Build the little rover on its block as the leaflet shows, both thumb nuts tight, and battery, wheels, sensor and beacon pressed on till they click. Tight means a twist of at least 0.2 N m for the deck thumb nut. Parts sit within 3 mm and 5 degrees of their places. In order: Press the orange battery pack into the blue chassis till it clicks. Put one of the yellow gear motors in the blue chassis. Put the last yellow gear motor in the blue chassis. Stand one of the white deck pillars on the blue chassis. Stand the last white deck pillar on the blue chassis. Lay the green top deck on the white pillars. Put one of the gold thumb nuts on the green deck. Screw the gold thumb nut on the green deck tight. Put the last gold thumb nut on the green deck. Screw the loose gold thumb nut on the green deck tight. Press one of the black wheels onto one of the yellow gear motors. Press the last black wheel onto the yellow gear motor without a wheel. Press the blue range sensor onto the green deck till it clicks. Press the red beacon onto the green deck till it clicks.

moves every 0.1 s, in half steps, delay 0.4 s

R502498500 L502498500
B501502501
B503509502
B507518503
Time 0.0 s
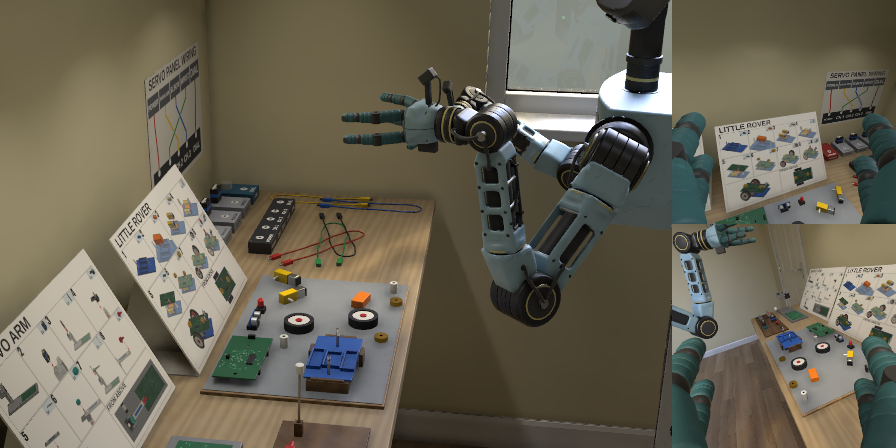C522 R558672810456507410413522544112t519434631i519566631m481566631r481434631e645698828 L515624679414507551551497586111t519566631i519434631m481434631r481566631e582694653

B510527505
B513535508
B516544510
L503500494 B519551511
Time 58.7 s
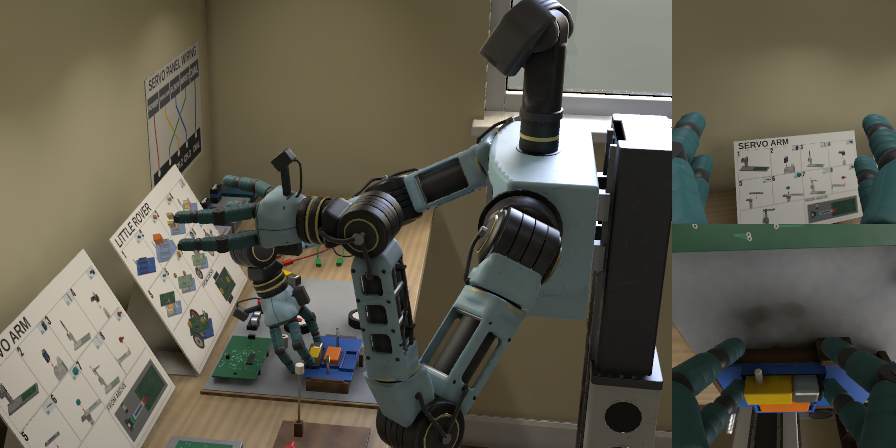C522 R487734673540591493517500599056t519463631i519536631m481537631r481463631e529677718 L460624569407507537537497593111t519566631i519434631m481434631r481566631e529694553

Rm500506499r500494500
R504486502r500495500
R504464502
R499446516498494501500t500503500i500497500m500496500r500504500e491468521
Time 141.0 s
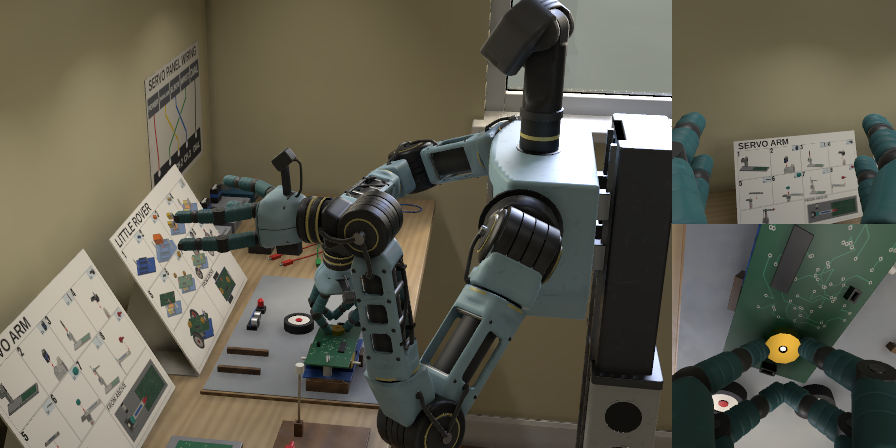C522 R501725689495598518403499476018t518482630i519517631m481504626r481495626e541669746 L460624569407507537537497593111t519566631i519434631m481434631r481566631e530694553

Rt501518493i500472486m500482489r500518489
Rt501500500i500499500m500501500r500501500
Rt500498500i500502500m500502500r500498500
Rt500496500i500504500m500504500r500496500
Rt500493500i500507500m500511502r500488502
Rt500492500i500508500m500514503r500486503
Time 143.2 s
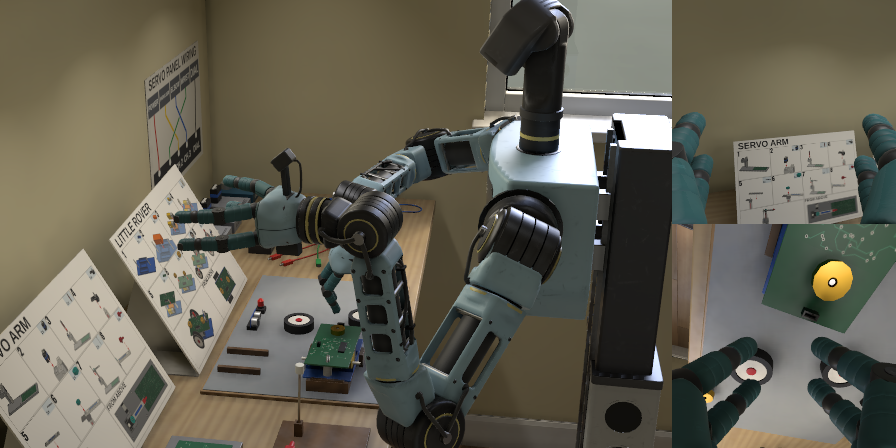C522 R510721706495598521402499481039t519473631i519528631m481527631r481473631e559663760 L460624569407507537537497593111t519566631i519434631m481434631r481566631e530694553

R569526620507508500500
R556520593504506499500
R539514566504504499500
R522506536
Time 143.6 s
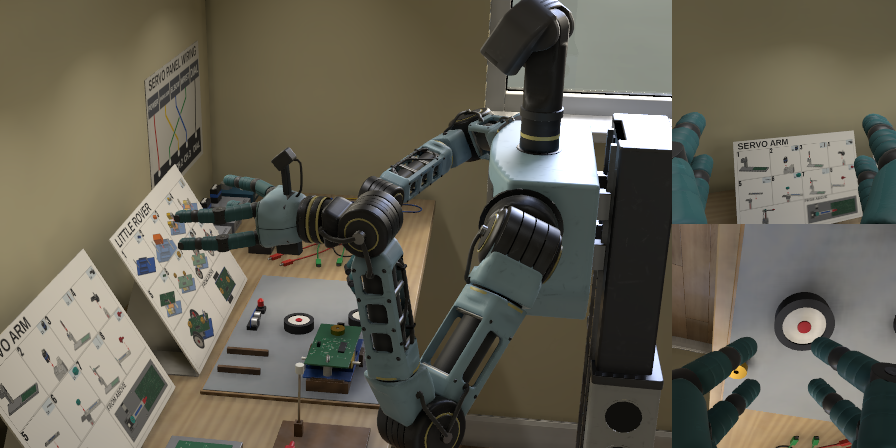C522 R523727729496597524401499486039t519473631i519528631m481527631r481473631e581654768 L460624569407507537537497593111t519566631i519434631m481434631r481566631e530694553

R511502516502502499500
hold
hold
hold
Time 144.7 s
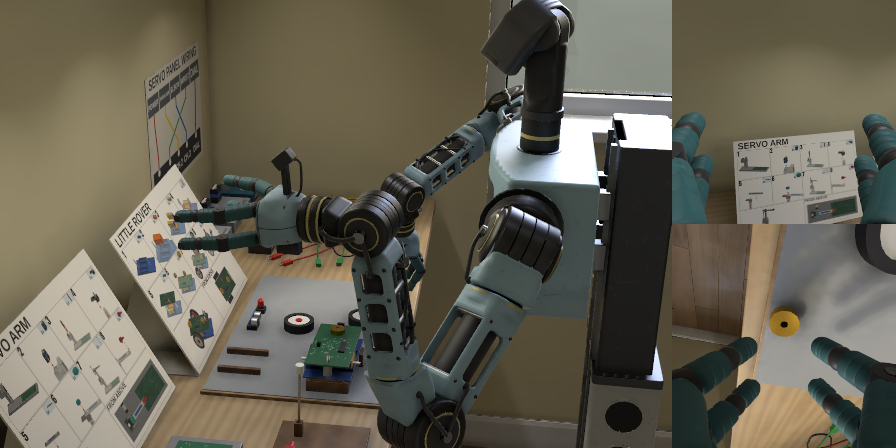C522 R532730746497596527400500490039t519473631i519528631m481527631r481473631e593647768 L460624569407507537537497593111t519566631i519434631m481434631r481566631e530694553

R502514499
R502530499
R502540499500502500500
R502540499
R503528498
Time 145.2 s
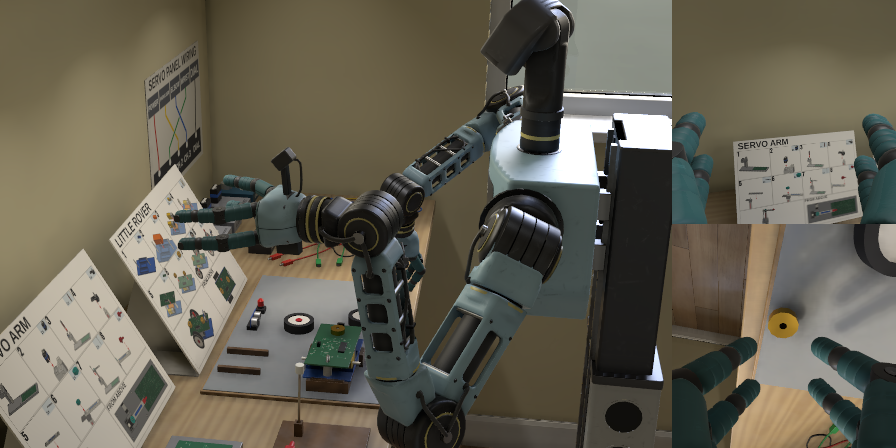C522 R532731745497596527400500490039t519473631i519528631m481527631r481473631e592648768 L460624569407507537537497593111t519566631i519434631m481434631r481566631e530694553

hold
hold
Rt500505500i500495500m500494500r500506500
Ri500489500m500490500r500510500
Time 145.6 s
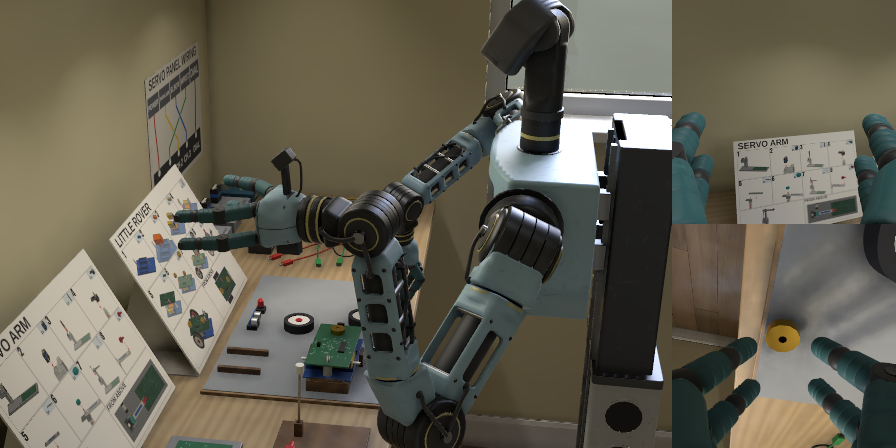C522 R532737745498596527400500491039t519473631i519528631m481527631r481473631e590650768 L460624569407507537537497593111t519566631i519434631m481434631r481566631e530694553

Rt500505500m500495500
Rt500505500i500496500m500495500r500505500
Rt500505500i500497500m500497500r500503500
Rt500504499i500495499m500494499r500505499
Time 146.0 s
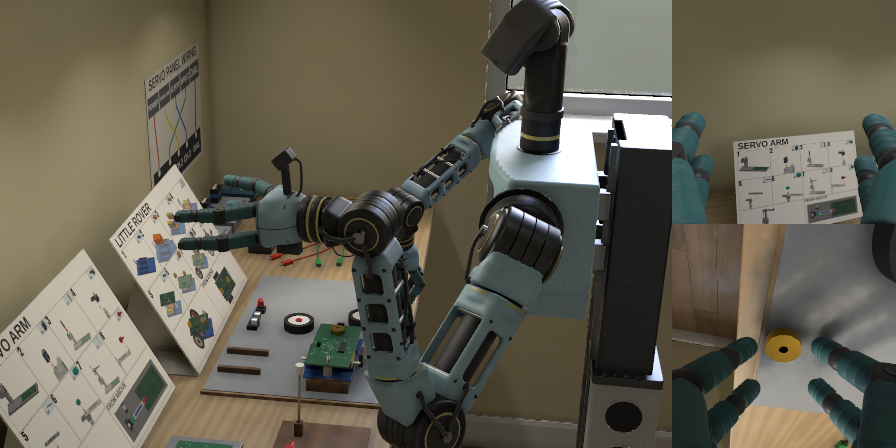C522 R532738745498596527400500491035t519475631i519526631m481525631r481475631e590651768 L460624569407507537537497593111t519566631i519434631m481434631r481566631e530694553

Rt500512496i500481493m500481493r500519493
Rt500520491i500469485m500471485r500529485
Rt500518492i500471486m500476487r500524487
Rt500516494i500475489m500487494r500512494
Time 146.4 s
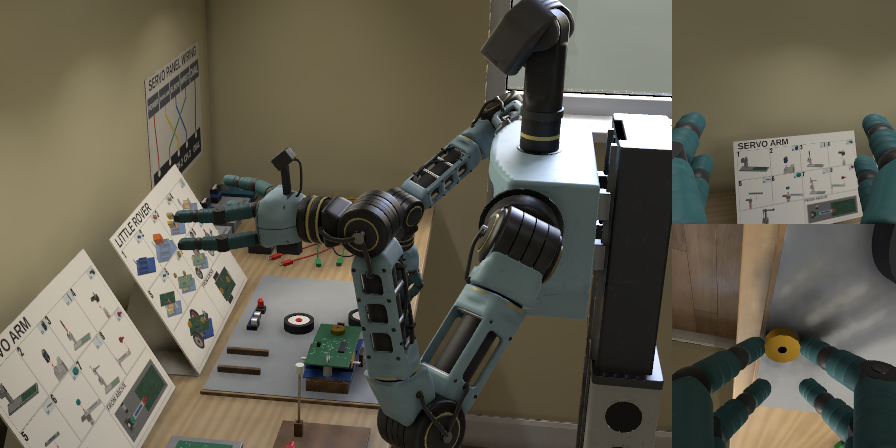C522 R532738745498596527400500491023t519480631i519519631m481519631r481482631e590651768 L460624569407507537537497593111t519566631i519434631m481434631r481566631e530694553

Rt500513496i500479492m500492497r500508497
Rt500511497i500481493m500494498r500506498
Rt500509497i500484494m500496499r500504499
Rt500508498i500487496m500499500r500501500
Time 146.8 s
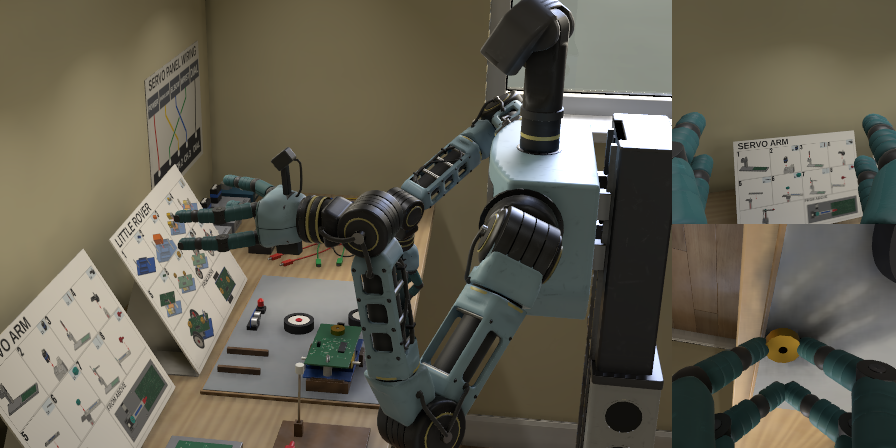C522 R532738745498596527400500491019t519482630i519517631m481506626r481495626e590651768 L460624569407507537537497593111t519566631i519434631m481434631r481566631e530694553

Rt500506499i500490497m500501501r500498501
R502486499t500504499i500493497m500504501r500496501
R502464499t500503499i500494498m500505501r500495501
R495444486501492502500i500495498m500505501r500495501
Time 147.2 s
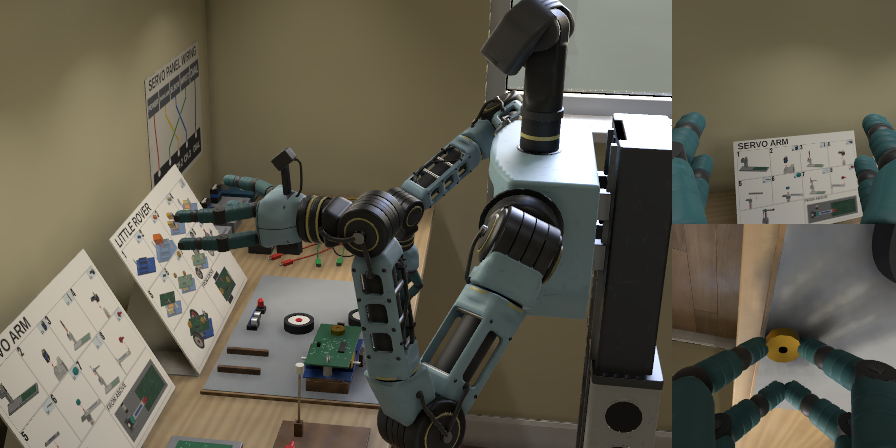C522 R532738745498596527400500491019t519482631i519517631m481507628r481494628e590651768 L460624569407507537537497593111t519566631i519434631m481434631r481566631e530694553

R485436464501480502500t500502500i500495499m500504502r500496502
R469444431500464500500t500504499i500493498m500501501r500499501
R452458400500446500500t500507498i500489497m500496499r500504499
R440470376500434500500t500506498i500491497m500496498e403548490
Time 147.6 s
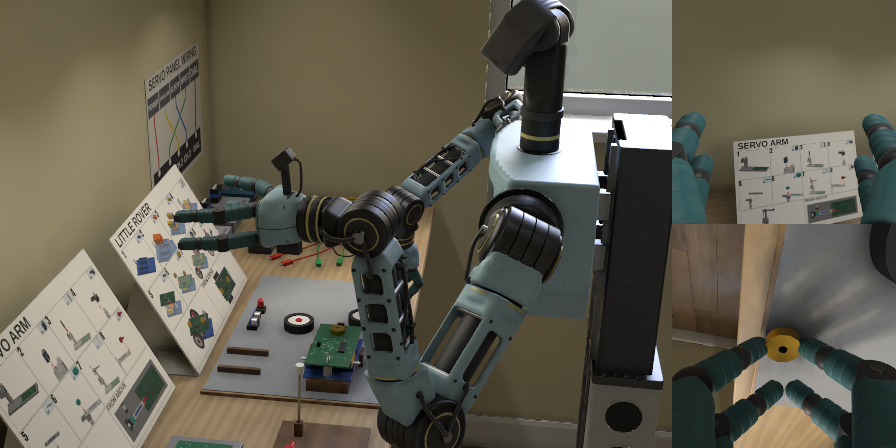C522 R532735745498596527400500491021t519481631i519518631m481511629r481490629e591649768 L460624569407507537537497593111t519566631i519434631m481434631r481566631e530694553

R436476364500426500500t500505498i500492497m500498499r500502499
R436476360500426500500t500504499i500494498m500502500r500498500
R437476358500424500500t500503499i500495498m500504501r500496501
R437476358500426500500m500503501r500497501
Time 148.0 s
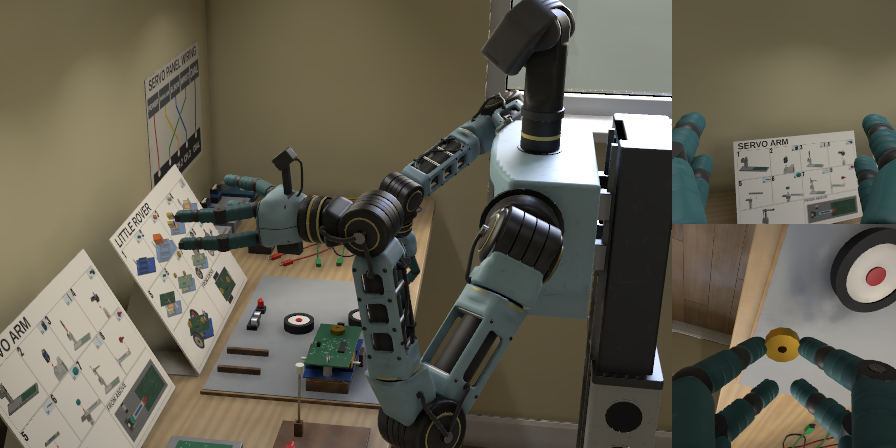C522 R528727736493596527403500475021t519481631i519518631m481512630r481488630e588651768 L460624569407507537537497593111t519566631i519434631m481434631r481566631e530694553

R437478358500426500500t500505499i500492498m500499500r500501500
R439478357498426501500t500507498i500489496m500495498r500505498e383526431
R440478359498424501500t500508498i500487496m500494498r500506498e388512424
R442478358498424501500t500507498i500488496m500496499
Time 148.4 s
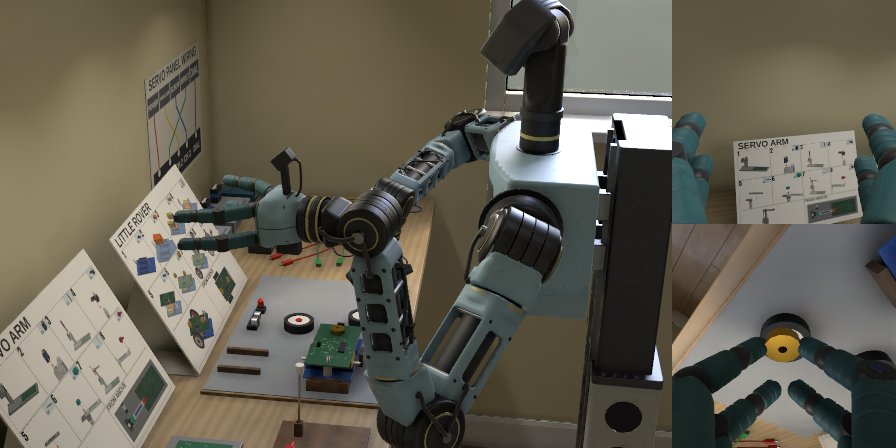C522 R516723711482596521425500434021t519481631i519518631m481512629r481489629e563661762 L460624569407507537537497593111t519566631i519434631m481434631r481566631e529694553

R442478358498426501500t500506498i500490497m500499500r500501500
R446478364498430501500t500505499i500492498m500503501r500497501
R453480377498436501500t500504499i500494498m500504501r500496501
R463484402498448501500t500503500m500505502r500495502
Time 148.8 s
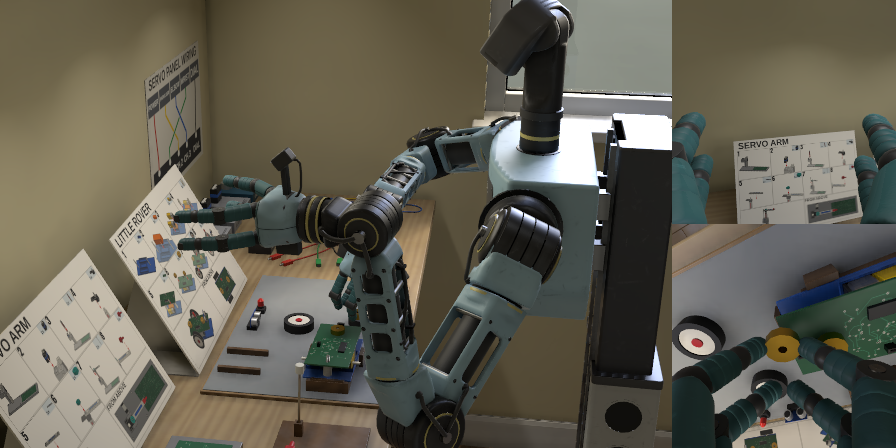C522 R505719688475596512458501409020t519481631i519517631m481508628r481492628e545665750 L460624569407507537537497593111t519566631i519434631m481434631r481566631e529694553

R473488431498462501500i500495499
R487492460498478501500t500502499m500503501r500497501
R495496482i500496499
Ri500496499m500502501r500498501
